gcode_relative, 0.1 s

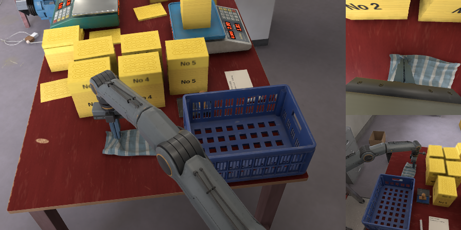R 779 426 15, 0 0 -100, -8 -100 0, 2. Camera -119 242 1082, 67 -3 -74, -10 -99 -5

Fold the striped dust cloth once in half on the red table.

G91 G1 X0.1 Y2.4 Z0.0 A0.0 B0.0 C0.0 S20.7
